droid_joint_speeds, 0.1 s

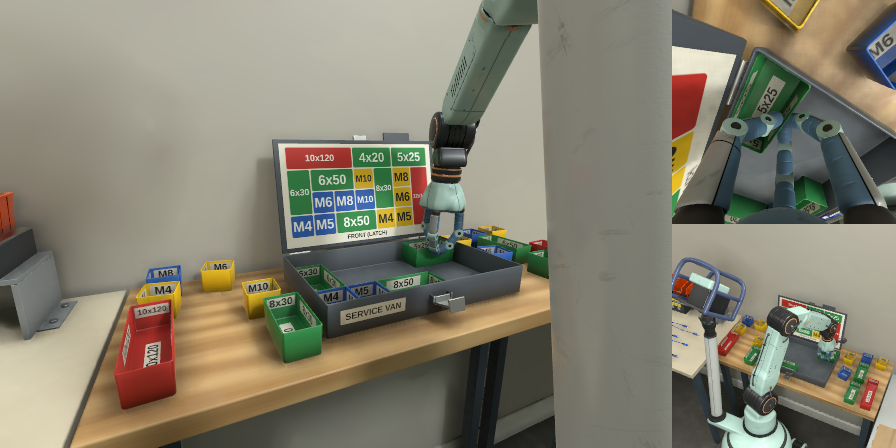R joints 20 12 109 7 46 156, 414 -143 48, 6 0 -100, -100 -1 -6, 1, tips 0 -10 146, 6 5 145, -6 5 146. Torso joints 162. Base. Camera -134 351 268, 89 -40 -23, -41 -91 0

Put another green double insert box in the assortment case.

[0.00, 0.00, 0.00, 0.00, 0.00, 0.00, 0.96, 0.000, -0.022, 0.002, 0.020, 0.014, 0.002, -0.019, 0.014, 0.003, 0.000, 0.000, 0.000, 0.00]
